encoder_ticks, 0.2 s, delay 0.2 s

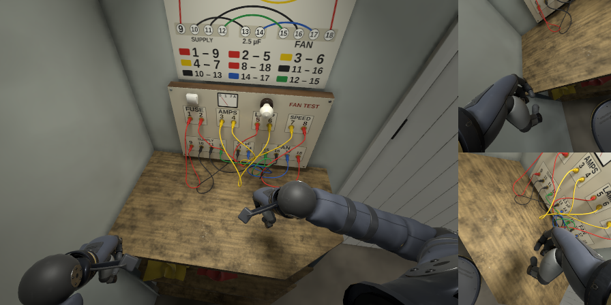R joints 11 51 -37 139 24 -91 56, 364 -205 166, -15 -2 -99, 99 1 -15, 6, tips 17 32 106, 18 62 108, 7 44 74, -10 40 66, -21 39 60. L joints -10 4 -6 139 0 -100 0, 359 194 159, -14 6 -99, -98 10 14, 7, tips 17 -31 106, 18 -63 108, 6 -43 74, -10 -41 66, -22 -39 59. Torso joints 815. Base. Head -18 46. Camera 127 -25 728, 66 -22 -72, -31 -95 0
2173,2623,1624,3632,2318,1011,2681,6,17,32,106,18,62,108,7,44,74,-10,40,66,-21,39,60,1937,2093,1982,3632,2051,907,2053,7,17,-31,106,18,-63,108,6,-43,74,-10,-41,66,-22,-39,59,815,0,0,2048,1844,2569

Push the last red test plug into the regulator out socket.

2177,2612,1586,3638,2286,1023,2640,6,17,32,106,18,62,108,7,44,74,-10,40,66,-21,39,60,1937,2093,1982,3632,2052,907,2053,7,17,-31,106,18,-63,108,6,-43,74,-10,-41,65,-21,-39,59,815,0,0,2048,1844,2569
